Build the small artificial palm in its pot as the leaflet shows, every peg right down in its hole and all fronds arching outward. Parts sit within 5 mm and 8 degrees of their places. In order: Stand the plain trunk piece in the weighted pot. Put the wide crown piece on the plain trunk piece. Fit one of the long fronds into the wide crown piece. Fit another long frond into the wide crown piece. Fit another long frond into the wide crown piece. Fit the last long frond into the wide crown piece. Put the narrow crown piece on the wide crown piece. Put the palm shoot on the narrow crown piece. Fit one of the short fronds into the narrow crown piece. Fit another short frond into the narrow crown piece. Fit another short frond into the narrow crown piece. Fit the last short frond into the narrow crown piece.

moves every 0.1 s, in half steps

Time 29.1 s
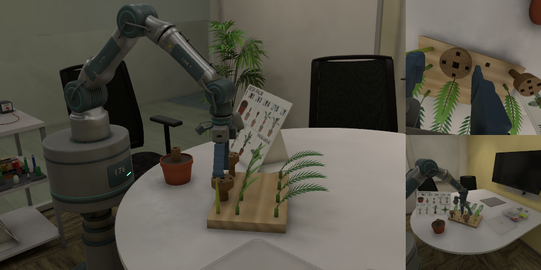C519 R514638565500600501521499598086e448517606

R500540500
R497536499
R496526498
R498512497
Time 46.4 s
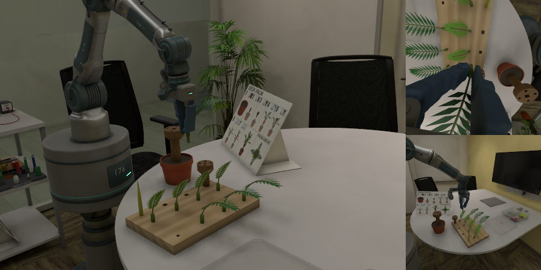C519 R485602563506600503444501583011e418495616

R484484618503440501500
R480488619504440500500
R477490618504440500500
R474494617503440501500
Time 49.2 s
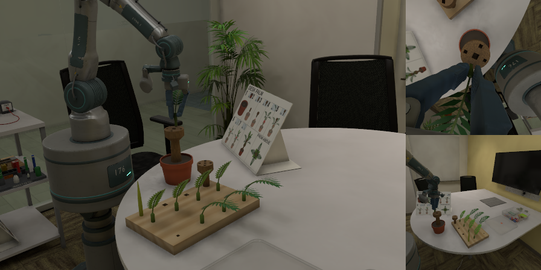C519 R471606620498600509401497510011e401485641

R498512501
R498518501
R498522501
R498520501
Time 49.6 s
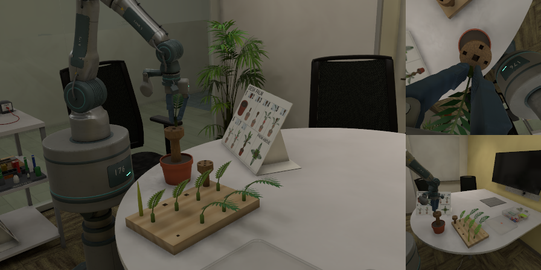C519 R471610620498600509401497510011e404485640

R498514501
R498506501
hold
hold
R497500499500500500510
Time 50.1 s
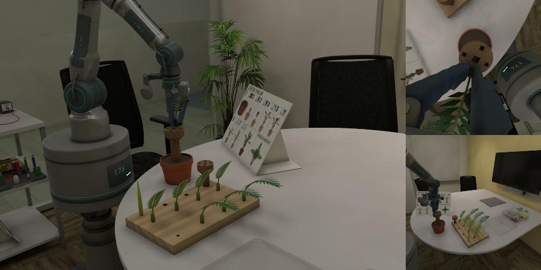C519 R471612620498600509401497510011e405486640

R497500499500500500506
hold
hold
R496488500
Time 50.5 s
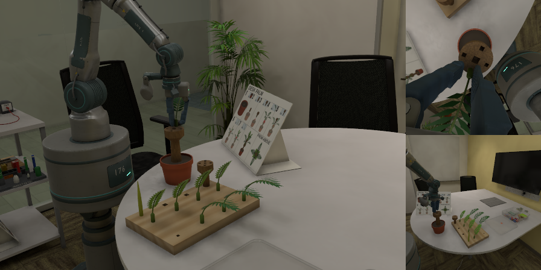C519 R471613620498600509401497510021e405486639

R494470499
R493452497
R496440493
R505438478
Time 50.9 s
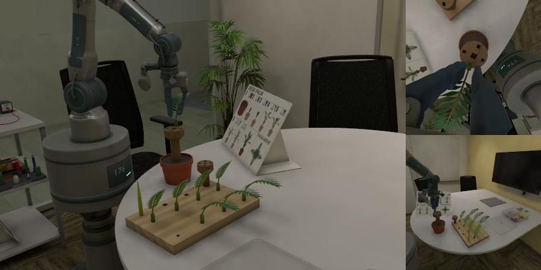C519 R470602618498600509401497510017e399484642

R519444451
R531458424501502502500
R542474405501506502500
R544488397498518501500
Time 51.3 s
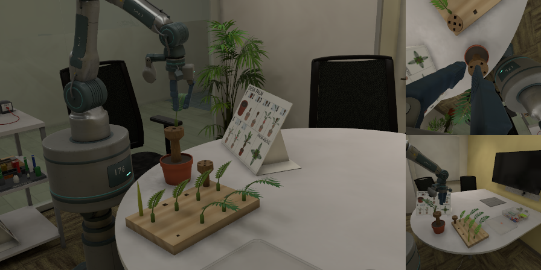C519 R479594601498599510401497514017e404486637

R544498397497538499500
R540504402496554498500
R539510403496564498500
R535516405497570499503
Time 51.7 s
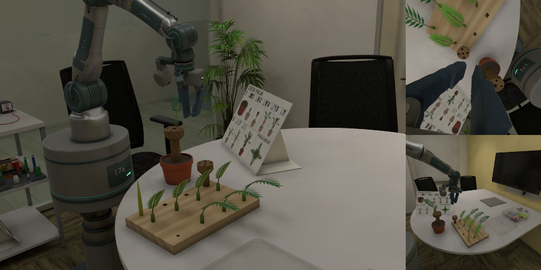C519 R488596580502600509415497552017e415491626

R532520404497572499500
R531524406494570499500
R526528406494570499500
R520534407497570499500
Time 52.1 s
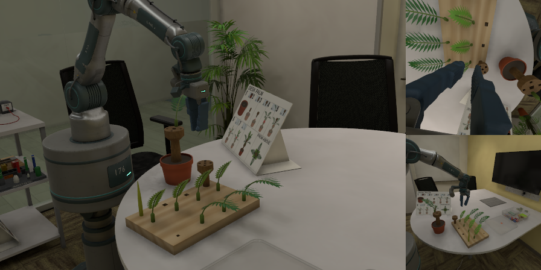C519 R495602559505600506453497588020e424498614

R516538408497570499500
R511546411496570500500
R505554414496570500500
R500562420496570500500
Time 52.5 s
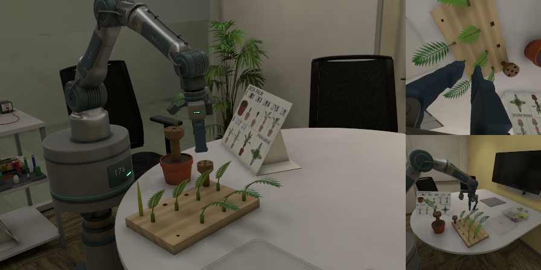C519 R497613540506600502503498600020e431507601

R495568428497570499500
R493576436497570499500
R491582444496566500500
R494584459496554500500
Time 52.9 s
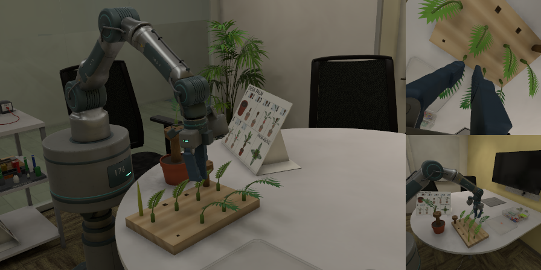C519 R496627527505600499546499589020e436518591

R496580474497538499500
R499568484497520499500
R500550493497508499500
R502532499
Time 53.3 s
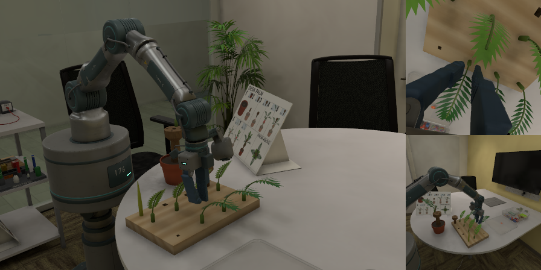C519 R496643522504600497562500579020e439527585

R499518503
R499508503
hold
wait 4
R500496504
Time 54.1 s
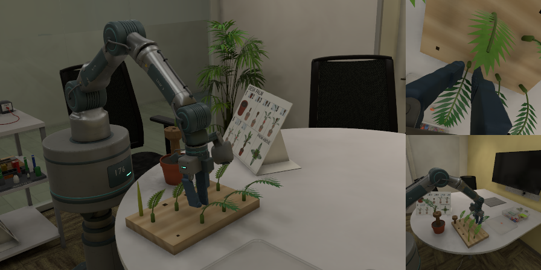C519 R496646522504600497562500579020e440528584

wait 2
R499496503
hold
R499498503
R498506501502500499500
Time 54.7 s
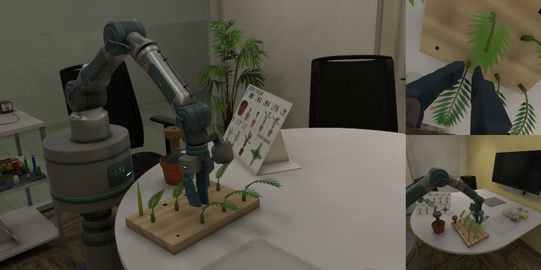C519 R496645523504600497562500579020e440528584

R497518499502500496500
R497534499
R500544500
R502538499
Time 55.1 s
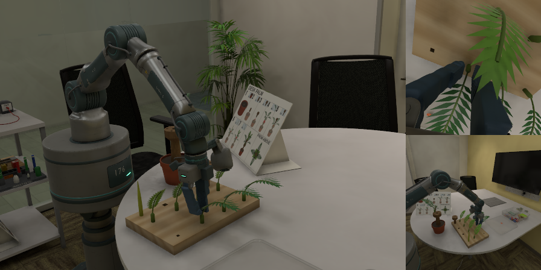C519 R496653522506600498562498579020e441532582

R499524498
R496510498
R496502500500500500480
R497498499
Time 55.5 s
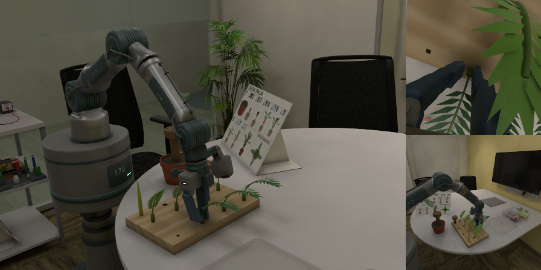C519 R496656521506600498562498579020e441534581

R497498499
hold
hold
hold
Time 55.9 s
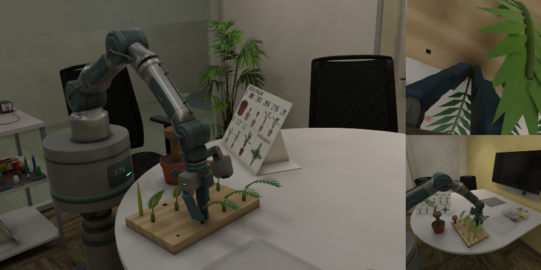C519 R496656521506600498561498579011e441535580

hold
hold
R498478501
R499456503
R498434501
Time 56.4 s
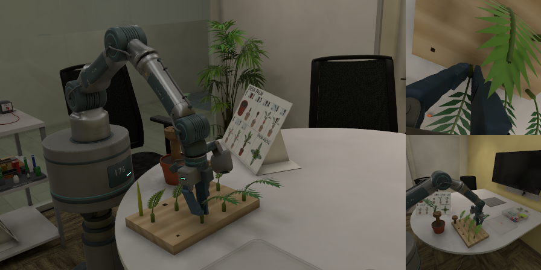C519 R496653521506600498562498579011e440532581

R498422501
R500408500500496500500
R501398506500492500500
R497400530500488500500
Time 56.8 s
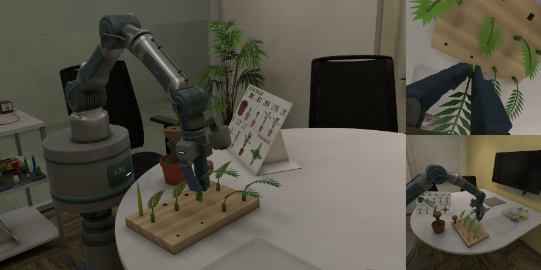C519 R496631521506600498558498581011e437523586

R493410556498484501500
R488426578498482501500
R484440592501482502500
R481452599501484502500
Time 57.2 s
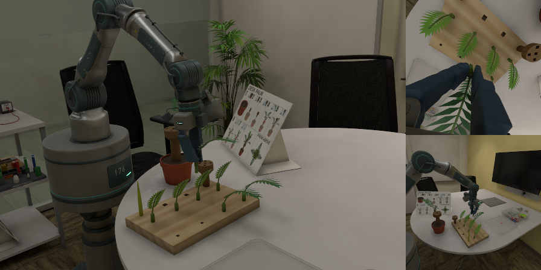C519 R493616538506600497547499588011e430509599

R480458604500484500500
R478464605502482499500
R478466605502482499500
R479470607501482502500
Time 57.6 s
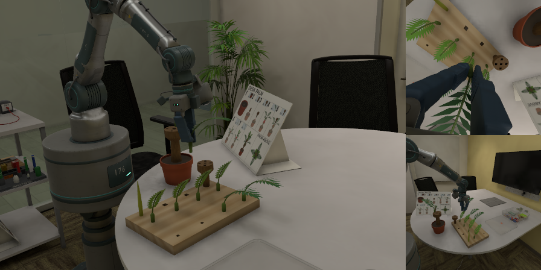C519 R488609560508600497535500594011e422497614

R479474607501482502500
R479476607502484499500
R479478607502484499500
R479478610500482500500
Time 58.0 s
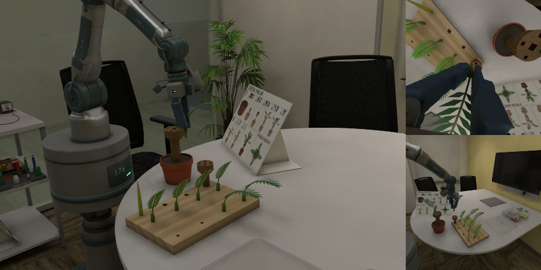C519 R483604583508600498523500597011e412489628

R480480609500482500500
R479482607503484501500
R479486603503486501500
R482492592502490499500
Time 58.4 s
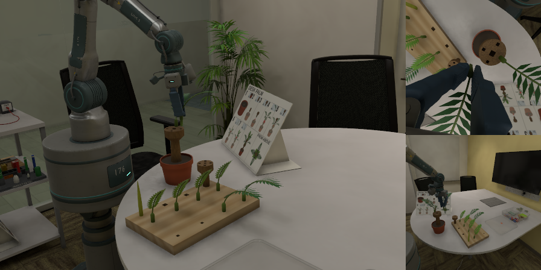C519 R478601605508600498512501599011e401485639

R485498575
R492510547503498501500
R495520522
R497520507
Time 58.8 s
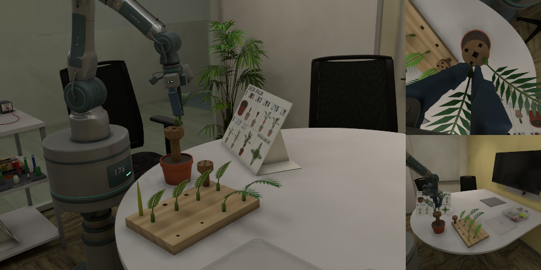C519 R477604614508600499510500599011e398484642

R498512501
R498504501
hold
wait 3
R497498499
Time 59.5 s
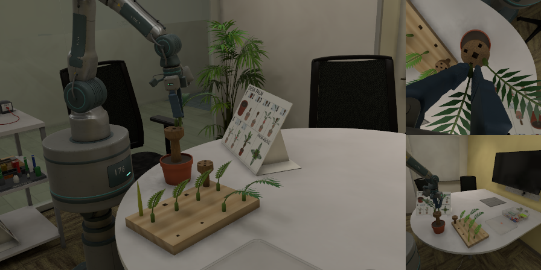C519 R477605614508600499510500599011e399484642

R497500499
hold
hold
hold
R497498499504498500500
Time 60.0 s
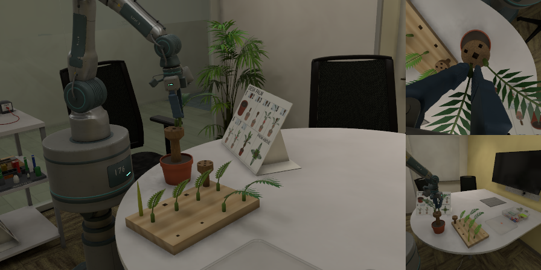C519 R477605614508600499510500599011e399484642

R499500498509498499500
R500504500
R498506501
R498508501
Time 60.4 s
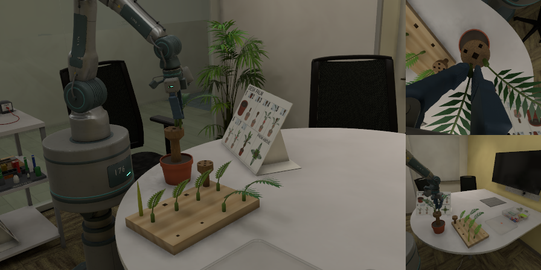C519 R477606614508600503510496599011e400485641

R498512501
R498518501502500499500
R498522501
R498520501
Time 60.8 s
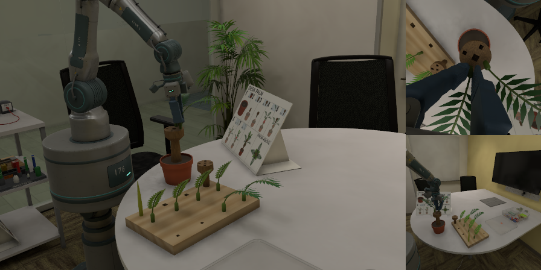C519 R477610614509600504510495599011e403485640

R498514501
R498506501
hold
hold
hold
